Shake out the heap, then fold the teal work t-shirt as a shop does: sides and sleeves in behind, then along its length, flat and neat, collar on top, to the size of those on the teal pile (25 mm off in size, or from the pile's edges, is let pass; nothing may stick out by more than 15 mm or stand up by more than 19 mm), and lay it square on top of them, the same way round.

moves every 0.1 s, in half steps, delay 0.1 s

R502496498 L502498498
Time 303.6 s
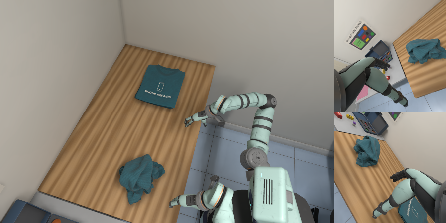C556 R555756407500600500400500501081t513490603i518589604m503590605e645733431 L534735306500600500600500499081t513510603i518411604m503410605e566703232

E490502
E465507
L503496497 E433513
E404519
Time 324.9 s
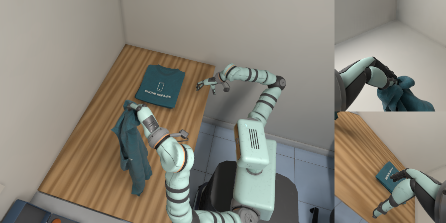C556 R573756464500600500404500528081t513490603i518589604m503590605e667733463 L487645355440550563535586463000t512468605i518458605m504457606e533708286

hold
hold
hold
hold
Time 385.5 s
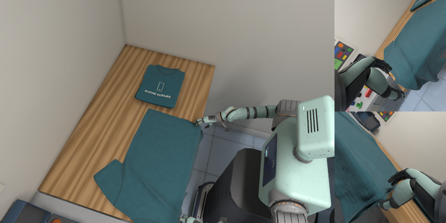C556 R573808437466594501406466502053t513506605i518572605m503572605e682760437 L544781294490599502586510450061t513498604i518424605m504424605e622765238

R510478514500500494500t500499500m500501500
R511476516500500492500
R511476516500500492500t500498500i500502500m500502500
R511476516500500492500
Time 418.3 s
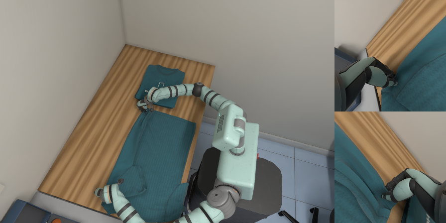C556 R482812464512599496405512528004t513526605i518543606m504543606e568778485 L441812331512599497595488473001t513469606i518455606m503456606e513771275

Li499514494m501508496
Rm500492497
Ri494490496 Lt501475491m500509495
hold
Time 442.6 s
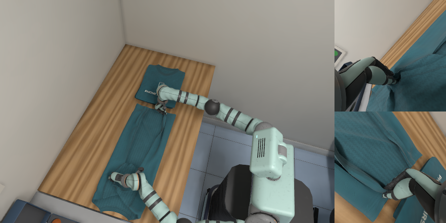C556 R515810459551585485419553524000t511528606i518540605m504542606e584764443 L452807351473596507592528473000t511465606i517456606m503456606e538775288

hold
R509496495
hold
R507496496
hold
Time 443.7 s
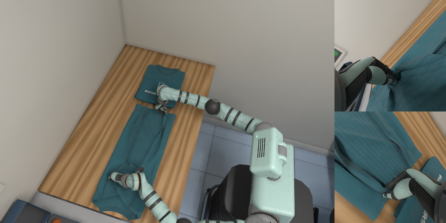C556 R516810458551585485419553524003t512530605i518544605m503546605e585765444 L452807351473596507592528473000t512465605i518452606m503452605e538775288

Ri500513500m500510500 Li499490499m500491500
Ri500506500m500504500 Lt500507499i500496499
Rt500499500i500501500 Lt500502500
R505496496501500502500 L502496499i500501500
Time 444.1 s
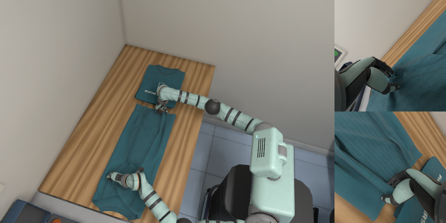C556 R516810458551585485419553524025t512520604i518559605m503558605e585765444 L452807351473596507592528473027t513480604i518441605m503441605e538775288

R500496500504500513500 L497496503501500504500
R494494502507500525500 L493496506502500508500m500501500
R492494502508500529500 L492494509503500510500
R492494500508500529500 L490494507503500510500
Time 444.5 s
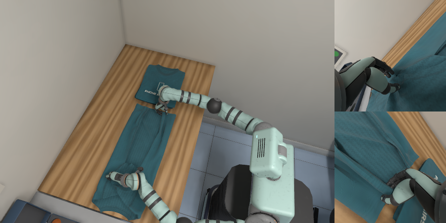C556 R514810459540591488413541526025t512521604i518558605m503558605e591769450 L450807352470595508591531473027t513481605i518442605m503441605e538775290

R492494500508500529500 L490496507505500509500
R490494501508500527500 L492496507505500509500
R488494503507500523500 L493494506502500508500
R486496502506500519500 L493492504502500508500
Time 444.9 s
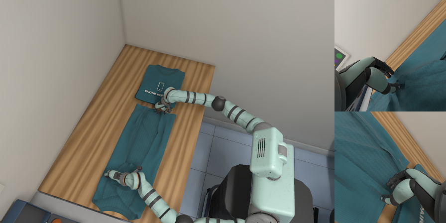C556 R510809460520598494406521528025t512521604i518558605m503558605e598773455 L447806354464593511589538474026t513480605i518442605m503442605e539775293

R486496502505500517500 L495490504503500510500
R486494502506500519500 L495490504503500510500
R487494504506500519500 L495490504503500510500
R488492501504500515500m500499500 L497486505502500508500t500501500i500498500m500498500
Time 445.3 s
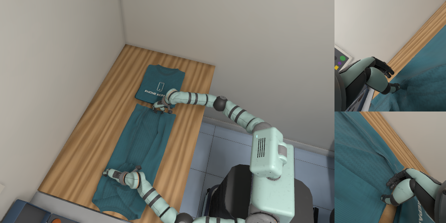C556 R506809461506600499404506529025t512521604i518558605m503558605e600775457 L444805355458590512586544475026t513480605i518442605m503442605e539775294

R497478490503500510500t501505499i500497499m500498499 L506468498501500502500
R510460476t500502500i500498500m500497500 L516450491499500496500t500502500i500497500m500497500
R515452473t500503500i500498500m500499500 L523440487498500492500t500502500
R515452473t500506499i500496499m500498499 L523438487497500490500t500503500i500498500m500498500e492468488
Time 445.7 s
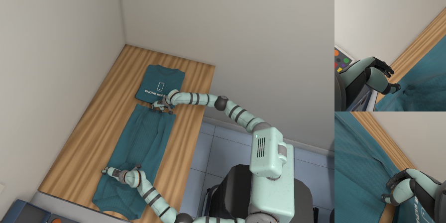C556 R505805459500600500404500529020t513523604i518556605m503557605e601774458 L445799356457589512586545475029t513481605i518440605m503440605e538773292

R515452473t500499500i499500500m500499500 L521440488497500490500i500498500m500498500e493466492
R514456475t500504499i500497499m500498499 L518446491498500492500e494472495
R508472483t500498501i500501501m500499501 L512466492498500494500
Rt500503500i500499500m500499500
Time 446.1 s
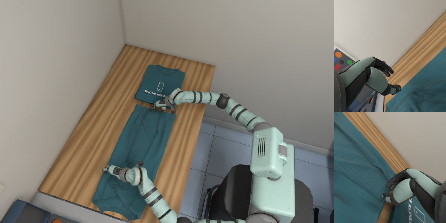C556 R508795454500600500404499529017t513525604i517554605m504555605e602770459 L449787353463592510588539474034t513484605i518437605m503437605e537767288

Rt501508498i500495499m500498499
Rt500499500i500501500m500501500
Rt500496501i500502501m500501501 L504496499
Ri500503501m500501501
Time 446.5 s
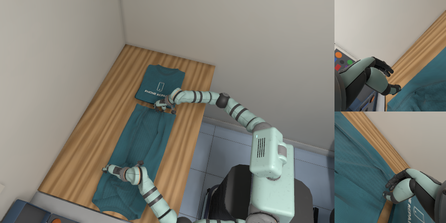C556 R508794453500600500404500529012t513529603i518552605m504554605e602770459 L450786353464593510589537474035t513484605i518437605m503437605e537766288

R502494499
R500494500 L503496497
hold
hold
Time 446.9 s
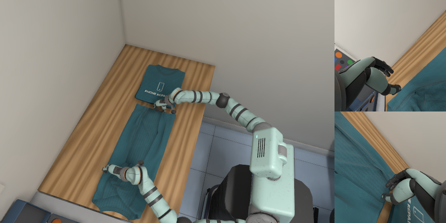C556 R508794453500600500404500528017t513524604i518554605m503555605e602770459 L450785353464593510589537474035t513484605i518437605m503437605e537766288

L504496499
hold
R503488497 L506488498e505500511
R503470497501500502500e497480488 L505468496501500502500e514496519
R505452496e499464482 L507448496e522480531
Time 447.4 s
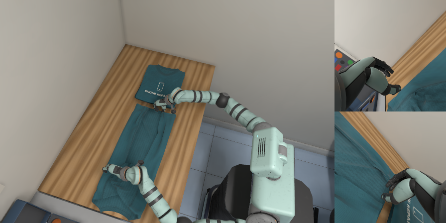C556 R508791453499600500404499528018t513524604i518554605m503555605e602768458 L450782353463592510589538474035t513484605i518437605m503437605e538766289

R506444498e498454478 L507444496501500502500e526466538
R504446499e495454476 L506448498e526458540
R501458498e495462474 L502462499500500500500e524456541
R499472498e495468474 L499474498499500498500e526456540
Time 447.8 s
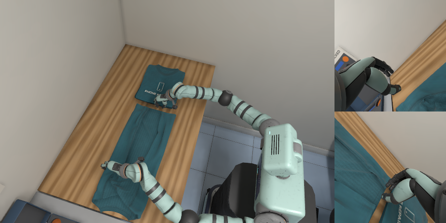C556 R509781453499600500404499528018t513524604i518554605m503555605e602760456 L451771353463592511588539474035t513484605i518437605m503437605e542760294

R498488501499500498500e497476474 L499490498e525460536
R500498500e494492481 L502502499e514480527
R501502498 Le503498516
hold
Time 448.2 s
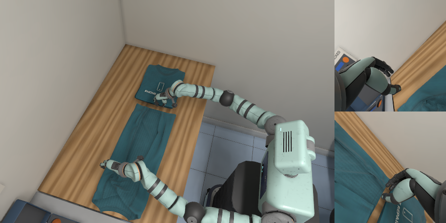C556 R508779453500600500404500528018t513524604i518554605m503555605e602755451 L450771353464593511589538474035t513484605i518437605m503437605e547754301

L501494498500500500500
R503492497
R508492485501494502500t500499500i500501500m500501500 L511492495498502501500
R513492459501480502500 L519494494494510500500
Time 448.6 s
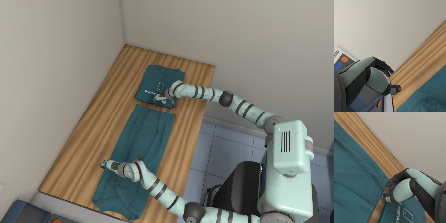C556 R508779453500600500404500528018t513524604i518554605m503555605e602755451 L450771353464593510589537473035t513484605i518437605m503437605e546754301

R516492441502470501500t500498500i500501500 L524498495490516501500t500501500
R518494434503466503500t500499500i500501500m500501500 L524500495490518501500
R518494434501466504500t500498500i500502500m500501500 L523500493489518499500
R517492437501466502500t500499500i500501500m500501500 L523498493489518499500
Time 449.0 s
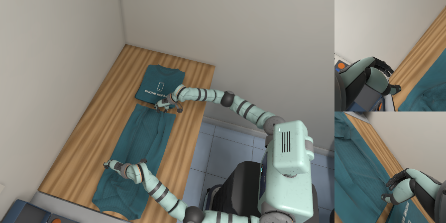C556 R512779439497600502400497502021t513523604i518556605m503556605e605758453 L455771352465593507584535459035t513485605i518437605m503437605e547758296

R517492435501466502500t500498500i500502500m500502500 L526498495489518499500i500499500m500499500
R517492435501466502500t500499500i500501500 L526498495489518499500
R517494435501466502500t500498500i500502500 L524498495489518499500
R518494434501466502500t500499500i500501500m500501500 L524498495489518499500
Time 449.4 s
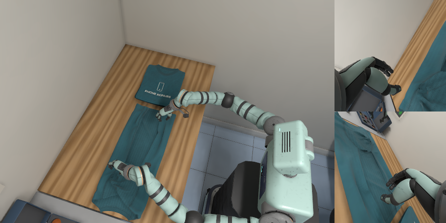C556 R515778425495600502403496476024t513521604i518558605m503558605e605760452 L460772351466594504578530444036t513485605i518436605m503436605e547760292

R519494436501466502500t500498500i500501500m500501500 L524500495489518499500
R517494437501466502500i500501500m500501500 L524500495489518499500
R517494437501466502500t500498500m500502500 L524498495489518499500
R517494435501466504500i500501500 L524498495489518499500
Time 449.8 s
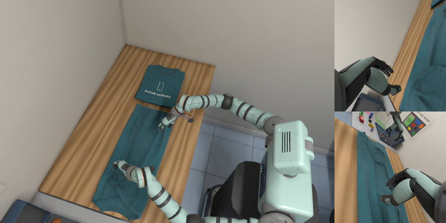C556 R518777411493600501413494452027t512519604i518559605m503559605e603762450 L464772350467594500569524432036t513485605i518436605m503436605e547762289

R517494437501466504500t500498500i500502500m500502500 L524500495489518499500t500501500
R517494437501466502500 L524500495489518499500
R517494437501466502500i500502500m500501500 L524500495489518499500
R517492437502466501500 L524500495489518499500
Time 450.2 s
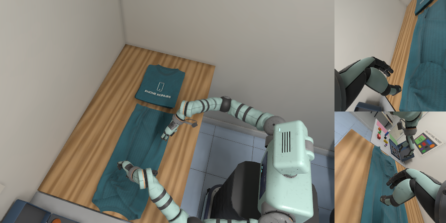C556 R521777397490600500428493431030t512518604i518561605m503561605e600763446 L469773350467594497559518421037t513486605i518436605m503436605e547763287

R517492437502466501500t500498500i500501500m500501500 L524500495489516499500i500499500m500499500
R517494437501466502500i500501500 L524498497489516499500
R517494437501466504500i500501500m500502500 L524498497489518499500
R517494437501466504500i500501500 L524498495489518499500
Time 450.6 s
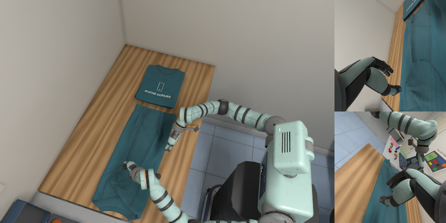C556 R524776384489599499446493416033t512517604i518562605m503562606e596763442 L473774349467594493549511414038t513486605i518435605m503435605e547763286

R517494437501468502500t501498500i500502500m500502500e474508462 L524500495489518499500t500501500
R517494437501468502500 L524500495489518499500
R518496439501466502500m500501500 L524500495489518499500
R518494439501466502500t500499500i500501500 L524500495489518499500
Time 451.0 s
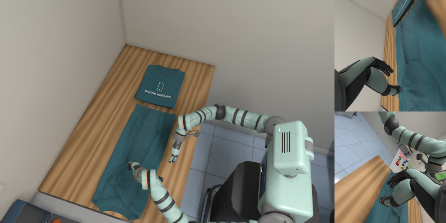C556 R528776368487599497473493404036t513515604i518564606m503564606e590764433 L478774348466593490535503406039t513486605i518435605m503435605e547764283

R516494439501466504500t500498500i500501500m500502500 L524500497489518499500
R517494437501466504500i500501500 L524498497489516499500
R515494450502474501500 L520498496492514500500
R509496474500488500500 L512498499
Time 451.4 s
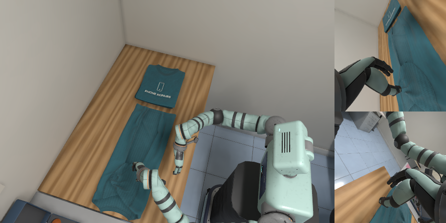C556 R531775355486599495497495400039t513513604i518565605m503566606e585762425 L483775347464593487523495403039t513486605i518435605m503435605e547764282

hold
L502496501
R503496503501500502500
hold
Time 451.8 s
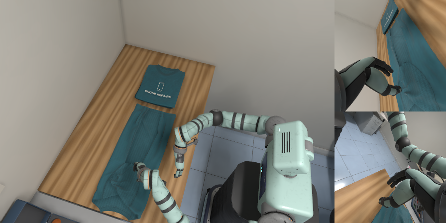C556 R531775355486599495498494400040t513513604i518565605m503566606e585762424 L483775347464593487522495403039t513486605i518435605m503435605e547764282

R502496501500500500500
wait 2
R502498499
hold
L502496501
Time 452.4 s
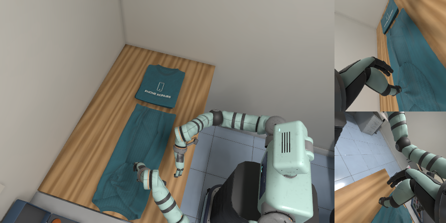C556 R531775354486599495498494400040t513513604i518565605m503566606e585762424 L483775347464593487523495403039t513486605i518435605m503435605e547764282

hold
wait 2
B504496494
B513488484
B523480472
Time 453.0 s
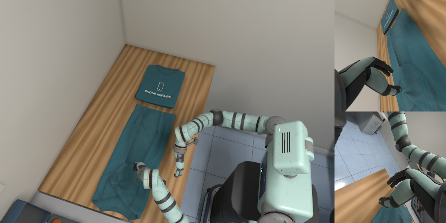C556 R531775355486599495498495400040t513513604i518565605m503566606e585762425 L483775348464593488522496403039t513486605i518435605m503435605e546763284

B531472461
B537465452
B542461446
B544459443
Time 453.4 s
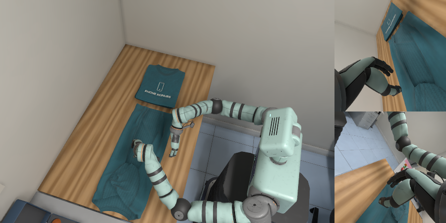C556 R524775391486599497484494401040t513513604i518565605m503566606e589762457 L476776391463593492508495400039t513486605i518435605m503435605e528763323

B544459444
B542460446
B537465452
B531471460
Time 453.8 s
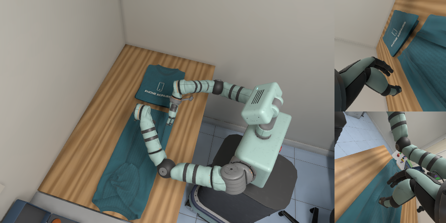C556 R524775436485599499468494406040t513513604i518565605m503566606e598762488 L476775443462593499492495400039t513486605i518435605m503435605e516764366

B523479470
B514487482
hold
hold
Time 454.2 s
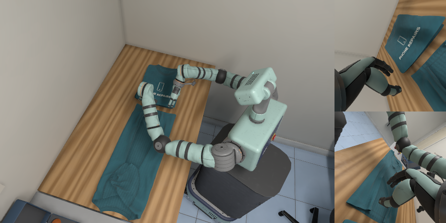C556 R527775457485599500460494408040t513513604i518565605m503566606e603762499 L479775468462593501484495401039t513486605i518435605m503435605e513764382

hold
hold
hold
hold
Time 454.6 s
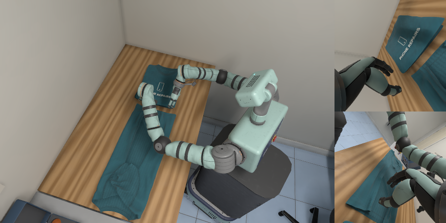C556 R526775455485599500461494408040t513513604i518565605m503566606e602762499 L479775466462593502484495401039t513486605i518435605m503435605e514763382

hold
hold
hold
hold
